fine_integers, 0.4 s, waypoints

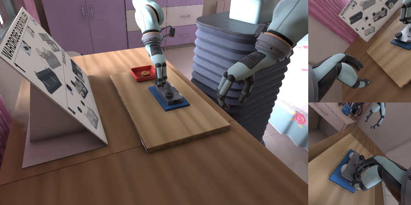R 476 55 59, 0 -1 -100, 38 92 -1, 29, tips 13 19 104, 20 60 105, 5 60 105. L 473 334 129, 0 0 -100, -98 21 0, 33, tips 13 -16 105, 20 -62 105, 5 -62 105. Base. Camera 838 569 392, -46 -69 -55, -83 56 0
47551,5478,5868,6144,30805,-177,2914,1284,1863,10440,1991,6031,10513,547,6042,10538,47303,33435,12929,-19785,24392,53,3325,1307,-1636,10452,1985,-6214,10548,544,-6228,10512,0,0,0

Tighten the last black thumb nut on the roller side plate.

47820,5545,5951,151,31418,41,2918,1287,1841,10442,1993,6040,10511,548,5996,10532,47313,33427,12914,-19784,24391,58,3339,1305,-1627,10451,1985,-6220,10545,543,-6210,10507,-12,0,0
